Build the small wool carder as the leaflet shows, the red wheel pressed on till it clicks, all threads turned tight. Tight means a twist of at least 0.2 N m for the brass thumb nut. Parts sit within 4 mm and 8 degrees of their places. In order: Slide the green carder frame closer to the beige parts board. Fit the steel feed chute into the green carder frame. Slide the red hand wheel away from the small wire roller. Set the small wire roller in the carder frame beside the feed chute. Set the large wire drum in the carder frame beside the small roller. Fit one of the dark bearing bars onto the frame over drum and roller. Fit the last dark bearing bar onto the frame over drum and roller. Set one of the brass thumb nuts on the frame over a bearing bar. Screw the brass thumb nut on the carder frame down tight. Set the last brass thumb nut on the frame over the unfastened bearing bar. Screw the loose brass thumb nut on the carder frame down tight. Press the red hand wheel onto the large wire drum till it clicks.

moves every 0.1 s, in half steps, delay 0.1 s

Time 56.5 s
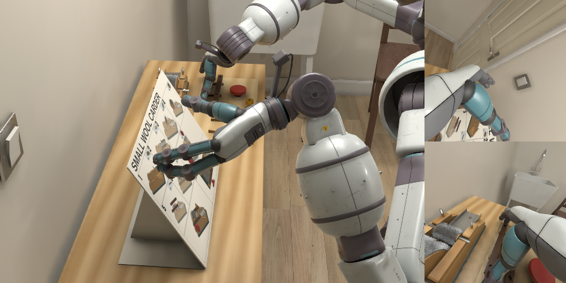C534 R494730675465594501501499600119t521466640i530650639m506651640e600656715 L485649477409516537530464589119t521513652i530370654m506370654e587722430

Rt500500501i500498503m500496505
Rt500494498i500496505m500493507
Rt500493496i500496504m500495504
Rt500494496i500494504m500495504
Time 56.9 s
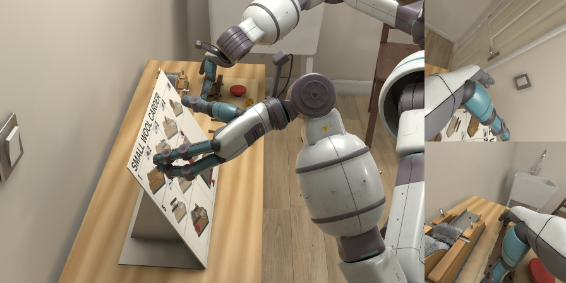C534 R494730675465594501501499600119t521469642i530646644m506646645e600656715 L485649477409516537530464589119t521513652i530370654m506370654e587722430

Rt500505502i500497501m500497500
Rt500514507i500493502m500495501
Rt500520509i500490503m500493501
hold
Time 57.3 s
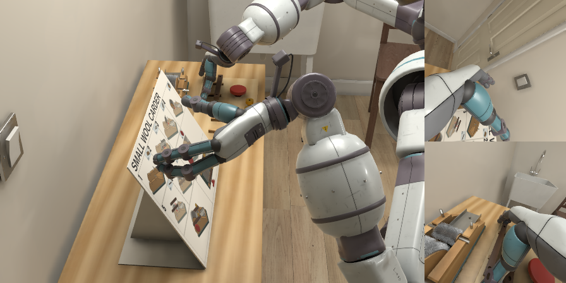C534 R494730675465594502501499600119t521470643i530639647m506644646e600656715 L485649477409516537530464589119t521513652i530370654m506370654e587722430

Rt500511504i500494502m500491502
Rt499510503i500496502m500488504
Rt499510503i500496502m500487504
Rt499510503i500496502m500486505
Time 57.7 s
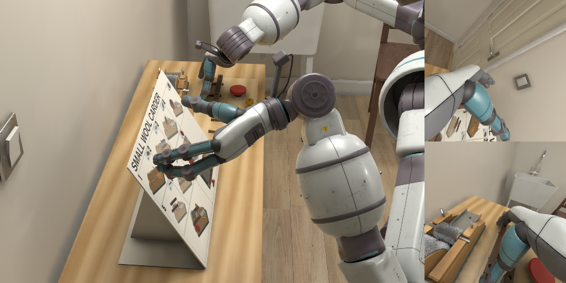C534 R494730675465594501501499600119t522478646i530630650m506645646e600656715 L485649477409516537530464589119t521513652i530370654m506370654e587722430

Rt498510503
Rt497504501i500501500m500488504
R499492503t497499499i500505499m500489504
R497478502t497497498i500507498m500490503
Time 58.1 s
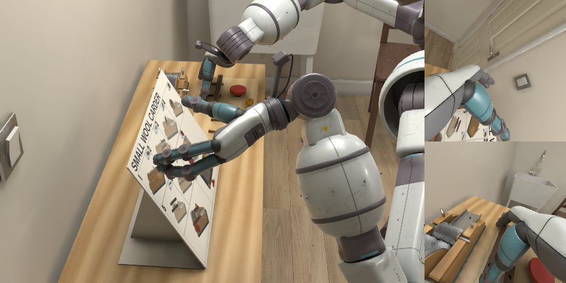C534 R494730675465594502501499600119t523480647i530627652m506646647e600656715 L485649477409516537530464589119t521513652i530370654m506370654e587722430

R489452495t498497498i500506498m501491503e499474496
R481432489t499499499i500505498m501493502e490460485
R467414483503498501500t499499500m501495502e482456476
R457410478t499501500i500501500m500493502e474456469
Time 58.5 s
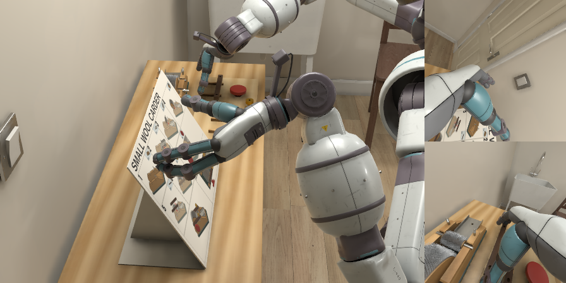C534 R492721674465594501501499600119t521475645i530634650m506643648e600651714 L485649478409516537530464589119t521513652i530370654m506370654e587722430

R445416472502498499500t499504502i500498501m500492502e464460457
R437434467502498499500e457470450
R424462462503498501500m500494501e445488440
R412484455t499502500i500501500e438496429
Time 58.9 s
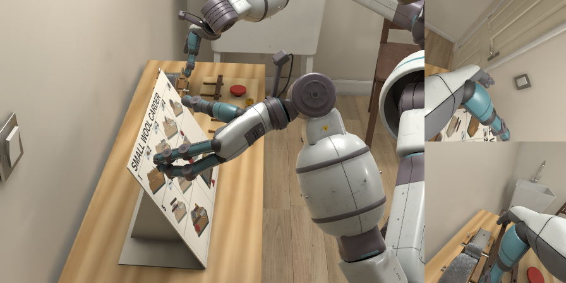C534 R481703669466594502499498600119t521475645i530634650m506643649e592643705 L485649477409516537529464589119t521513652i530370654m506370654e587722430

R408502453503498501500t499500499
R415508456t499499499i500502499m501494501
R434512467502498503500i500502499
R458506480i500501500
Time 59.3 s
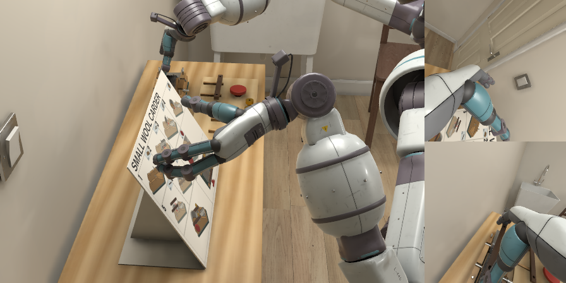C534 R462702659467594503498496600119t521474644i530635650m506643648e579644689 L485650477409516537529464589119t521513652i530370654m506370654e587722430

R480504492t499504502i500498501m500494502
Rt499507503i500495502m500493502
Ri500496501
Rt499505501
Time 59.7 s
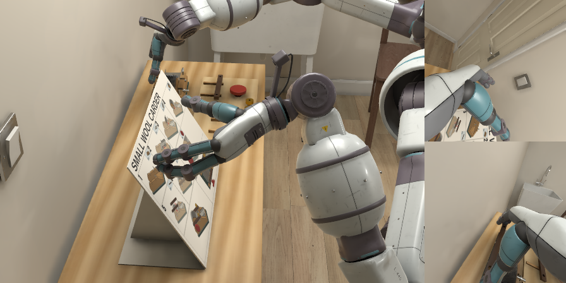C534 R456703656465594503498496600119t521475645i530634650m506643648e575646684 L485649477409516537530464589119t521513652i530370654m506370654e587722430

Rt499501500i500502499m500493502
R502504499501498502500t499500500i500503499m500493502
R503508501501498504500t499499500i500503499
R503516501m500494502e506502508
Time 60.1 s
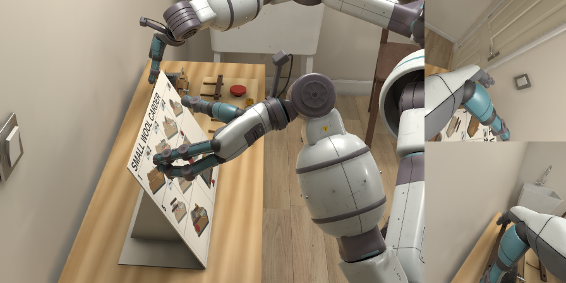C534 R456703656465593503497495600119t521475645i530634650m506643648e575646684 L485649477409516537530464589119t521513652i530370654m506370654e587722430

R503522501499500503500i500502500e501506504
R500520500m500495501e499510503
R500516500i500501500m500496501e498510501
R500506500t500501500
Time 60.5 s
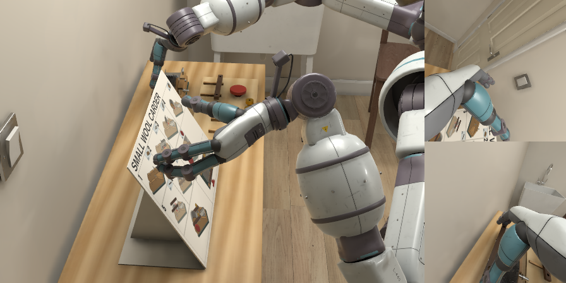C534 R457707656463593503497495600119t521473645i530637650m506642649e576648685 L485649477409516537530464589119t521513652i530370654m506370654e587722430

hold
hold
Rt499500500
hold
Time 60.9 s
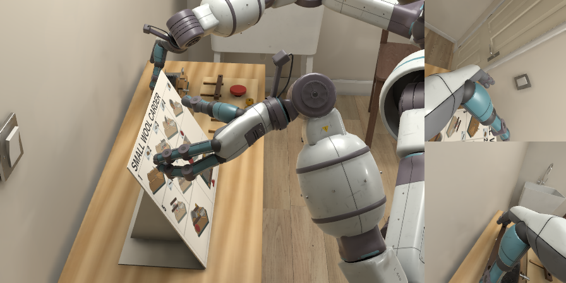C534 R457708656463593503497495600119t522474645i530637650m506642649e576648685 L485649477409516537530464589119t521513652i530370654m506370654e587722430

R500502500
R500504500
R498508501502498499500
R498512501
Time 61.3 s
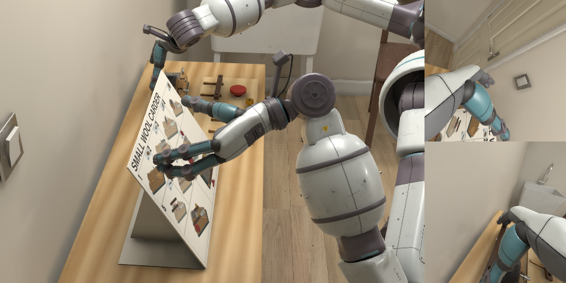C534 R456708656463593503497495600119t522473645i530637650m506642649e576648686 L485649477409516537530464589119t521513652i530370654m506370654e587722430

R500516500
R500518500
R500516500
R500510500
